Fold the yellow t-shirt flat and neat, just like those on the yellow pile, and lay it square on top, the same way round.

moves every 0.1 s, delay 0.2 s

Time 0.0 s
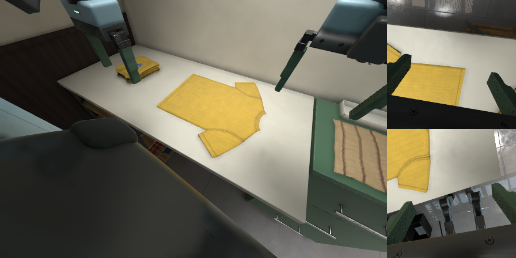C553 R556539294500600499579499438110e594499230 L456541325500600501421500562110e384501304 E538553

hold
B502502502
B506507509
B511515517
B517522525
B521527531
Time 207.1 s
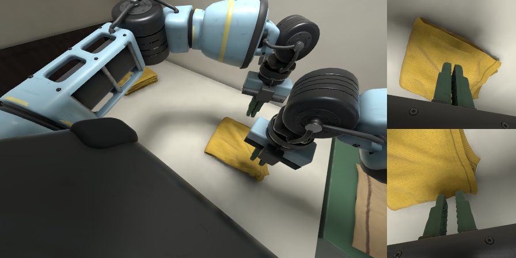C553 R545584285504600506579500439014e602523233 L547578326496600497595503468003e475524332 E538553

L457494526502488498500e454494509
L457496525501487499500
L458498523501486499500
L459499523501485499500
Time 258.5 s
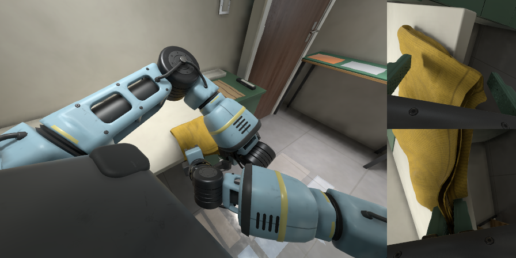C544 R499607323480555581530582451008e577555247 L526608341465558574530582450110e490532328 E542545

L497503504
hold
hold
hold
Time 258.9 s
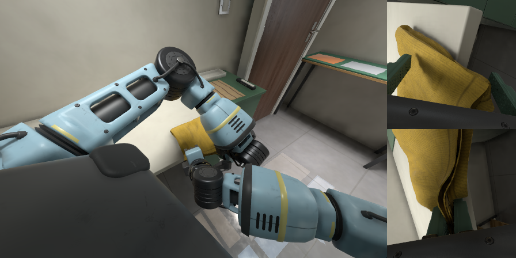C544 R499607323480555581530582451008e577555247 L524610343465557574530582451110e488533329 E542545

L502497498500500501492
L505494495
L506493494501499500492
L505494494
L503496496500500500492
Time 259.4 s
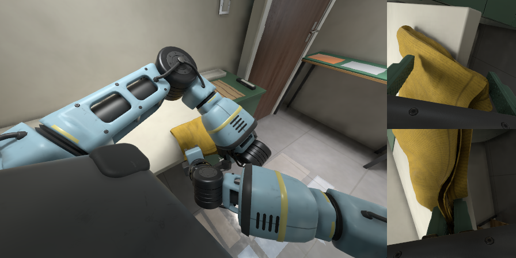C544 R499607323480555581530582451008e577555247 L525608342464557574529582450102e489533329 E542545

hold
L500500500500500500494
hold
hold
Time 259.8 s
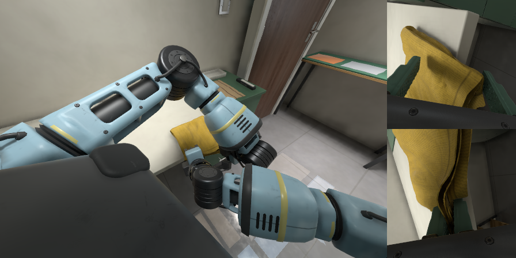C544 R499607323480555581530582451008e577555247 L526607340464557574529582451086e490532328 E542545

L501499499500500500492
L502498497
L503497496500500500492
L502498496
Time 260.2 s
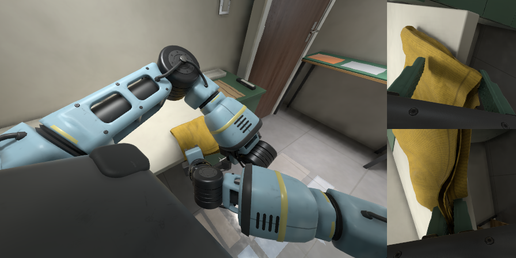C544 R499607323480555581530582451008e577555247 L527607340464557574529582451072e490532328 E542545

L501499498500500500492
hold
L500500500500500500494
hold
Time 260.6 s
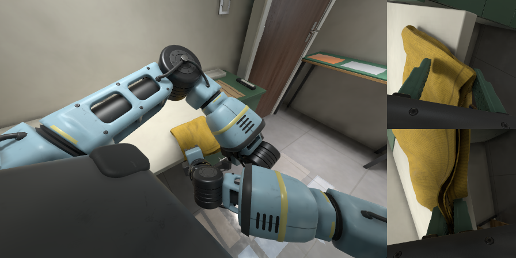C544 R499607323480555581530582451008e577555247 L527606339464557574529582451056e491532327 E542545

hold
L501499499500500500492
hold
L501498499500500500492
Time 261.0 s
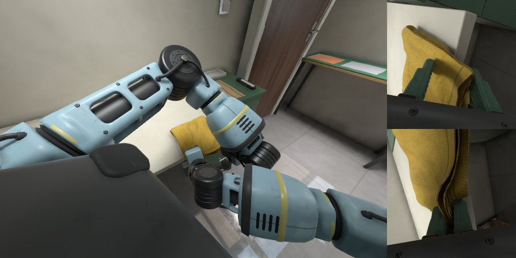C544 R499607323480555581530582451008e577555247 L527606339464557574529582451050e491532327 E542545

L501499499
L501499499499500500492
L500500499
L500500500500500500497
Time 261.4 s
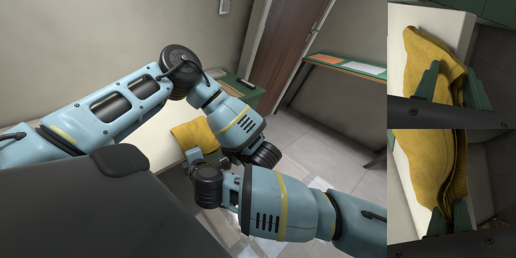C544 R499607323480555581530582451008e577555247 L528605338464557574529582451034e491531327 E542545

hold
hold
hold
L500501499500500499492
hold
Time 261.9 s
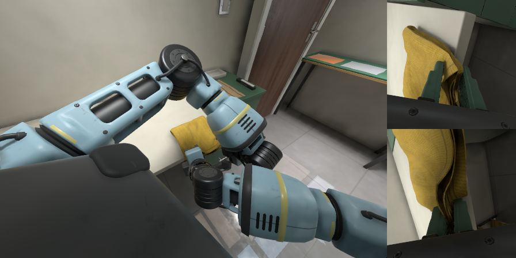C544 R499607323480555581530582451008e577555247 L528605338464557574529582451023e491531327 E542545

L500501499501500500493
hold
L500501500500500500497
hold
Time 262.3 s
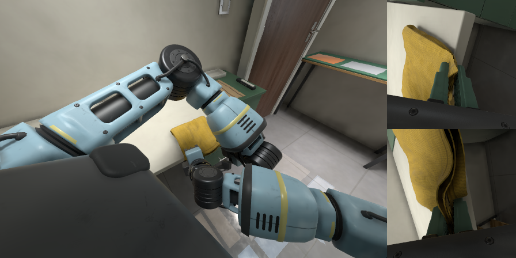C544 R499607323480555581530582451008e577555247 L528605338464557574530582451009e491531327 E542545

hold
hold
L501501500499500500497
hold
hold
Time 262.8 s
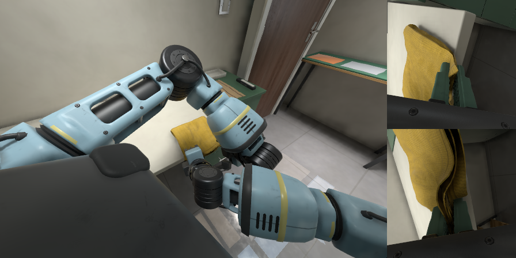C544 R499607323480555581530582451008e577555247 L528605338464557574530582452008e491531327 E542545

hold
L500501500
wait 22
R501495499498500499500 L501495500499500499500
R502488497497500498500 L501489499497500498500
R502482497496499497500 L501483498496500497500
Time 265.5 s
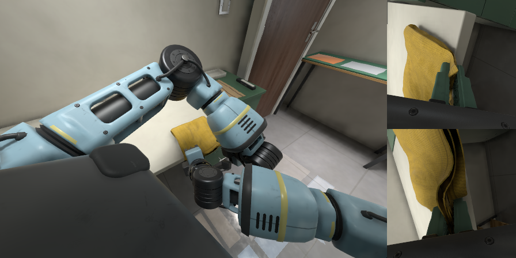C544 R499607323480555581530582451008e577555247 L528605338464557574530582451007e491531327 E542545

R502479496496500497500 L501480499495500497500e491482502
R502478495496500497500 L502478498495500497500e490481502
R503476495495500497500 L502476497495500497500
R504475495495500497500 L503475497496500498500
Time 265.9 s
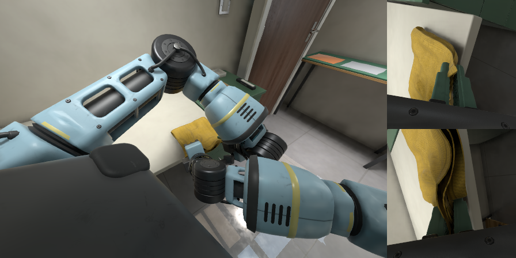C545 R500600321482560578533578447008e577546247 L528598337466562571533578447007e488526328 E542545

R505476494496500497500 L504476497496500498500
R506476494496500498500e503473496 L505476497496500497500e494481497
R506476495496500498500 L505476497496500498500e495476494
R506477495496500498500 L506477497496500498500e496480494
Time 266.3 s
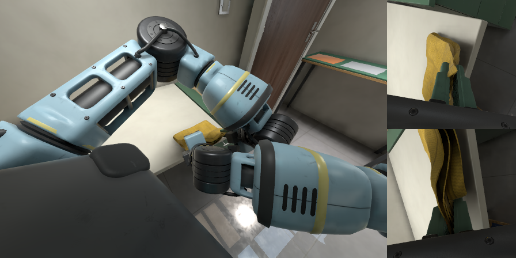C545 R502589319485566573537573442008e578535247 L530588336469568566536573442007e483519329 E542545

R506480496497500498500 L506480497497500498500e497487496
R506483497497500498500 L506484497498500498500
R505486497 L505486497498500499500
R503492498499500499500 L502492498
